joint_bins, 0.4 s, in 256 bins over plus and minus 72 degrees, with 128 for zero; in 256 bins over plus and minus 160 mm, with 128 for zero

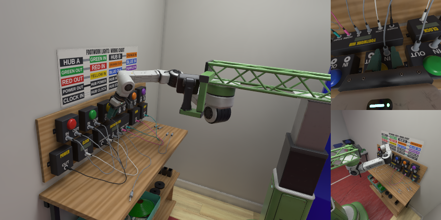R joints 38 105 -90 90 -95 74 -125, 913 85 276, 43 0 -90, -1 100 0, 30. Torso joints 415. Base. Camera 210 1095 753, 32 -89 -33, -92 -37 9

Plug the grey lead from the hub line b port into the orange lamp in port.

132 134 135 151 129 141 162 80 128 128 128 128
